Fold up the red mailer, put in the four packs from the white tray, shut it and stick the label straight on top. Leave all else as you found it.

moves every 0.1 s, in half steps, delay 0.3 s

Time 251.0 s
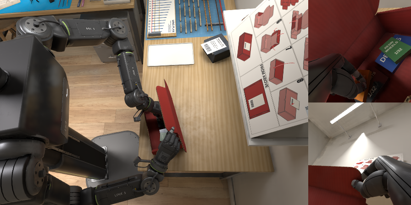C564 R498673304537520591532406508000t519542601i513548606m505538553r491536547l482535542e406681244 L486721336500600500400500507000t512465603i515455605m505463557r492466551l482466546e442648405

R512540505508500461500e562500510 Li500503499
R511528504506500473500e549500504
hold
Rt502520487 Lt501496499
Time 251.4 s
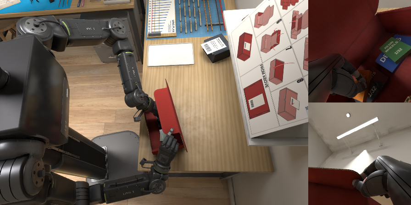C564 R498679304540504591505400502000t518542601i513552607m505538552r491536547l482535542e412681248 L486721336500600500400500507000t512465604i515456605m505463557r492466551l482466546e442648405

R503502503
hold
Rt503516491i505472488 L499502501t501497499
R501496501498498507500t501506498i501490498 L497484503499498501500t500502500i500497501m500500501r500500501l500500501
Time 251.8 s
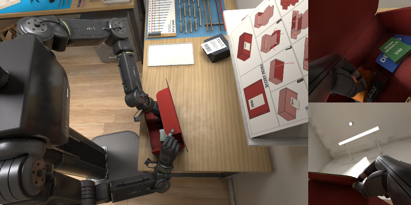C564 R499681304541498591496400499000t515540602i513552607m505538552r491536547l482535542e417681249 L486721336500600499400500507000t512465604i514456605m505463557r492466551l482466546e442648405

R499490501498498513500t500499500i500501500e489498478 L491462505494498500500t500512500i499488501m500500503r500500502l500501503
R496484501498500515500t500498500e483496469 L482438510486494496500t500519500i498483500m500500505l500501503
R493482498496500517500t500497500i501500499e482494465 L472426517478490493500r500500502l500501503
R498480480496500517500t500497500i500500499e487492461 L466428528469488492500m500500502r500500502
R507480459497498518500t499493501i499503498m500500502r500499501l500500501 L465436539464486492500t500503500
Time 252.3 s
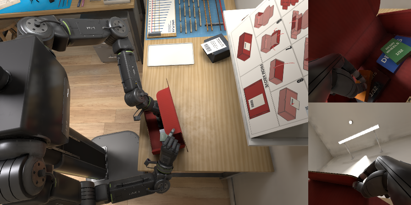C564 R499681304541500591500400501000t516541602i512555608m505538552r491536547l482535542e416681247 L486718336500600498400500506000t512468604i514452606m505463559r492466552l482467547e442647407

R515480441499498520500t498486502i499510497r500498503l500499503 L471452552464484492500i500499500r500500501
R518480433497500524500t498483502i500509494m500500504r500499505l501498505 L478466562461484492500
R522478425495500531500t498487502i500506497m500498505l500499503 L480476571461484492500
R525476422495500537500t499492500i500500501m500499507r500500502l500500501 L480480574460484490500e406456556
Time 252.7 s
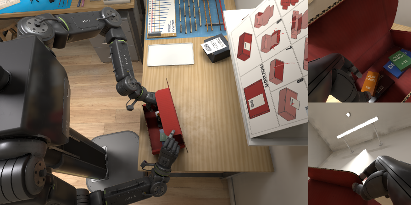C564 R499678300540507591510401504000t515536602i513557608m505538553r491535547l481535542e413680240 L481706340505598482400505499020t512483604i513438606m505463562r492466554l482468550e433643418

R525478425495500542500t499496500i500497502r500500502l500500501 L481484575460484490500i500501500
R524482431495502542500t500498500 L481486575460484490500t501499501
R523494450497502542500 L483486574461484492500
R520504472503504543500m500500501r500500502l501500501 L483486574461484492500
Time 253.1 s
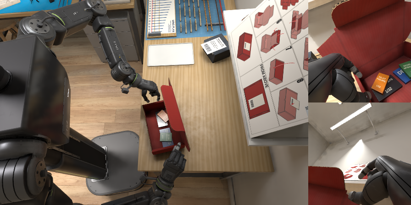C564 R503675287538518591528404507018t513520605i512565604m505536559r491534552l481533546e412676228 L477700351513591460401508487020t512484604i513438606m505463562r492466555l482468550e417636429

R518514490506504543500l501500501 L491484569462484491500t500499500
R514518498506506543500l500500501 L499486562462484491500
R513518502506506540500r500500501l500500501 L517486546464486492500e459508499
R511518504506504537500l500500501 L533486532465486494500e458540486
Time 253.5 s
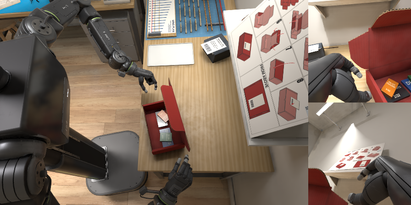C564 R507674277532528590553415508019t513518604i512562605m505536562r491534553l482533548e413669216 L475697364523577441404509475019t513483605i513439606m505463562r492466555l482468550e401630435

R511518504506504537500 L550486523466486492500e455572470
R513518502505504539500l501500501 L564484524465482491500e460590458
R513520502506504540500 L574482523464482492500e475596450
R514520504507506542500 L579480521462482491500
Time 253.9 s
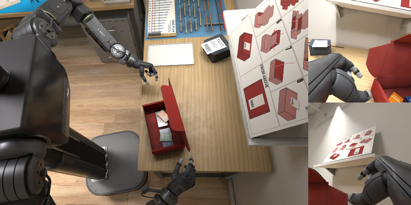C564 R510678278527532591573432503019t513518604i512562605m505536562r491534555l482533549e415666211 L478694373531561427407506465019t513482605i513439606m505463562r492466555l482468550e393630435

R517520504506506543500 L567482513468484491500
R515520502506504543500 L541488507
R514520504506504543500
R513522502506504543500
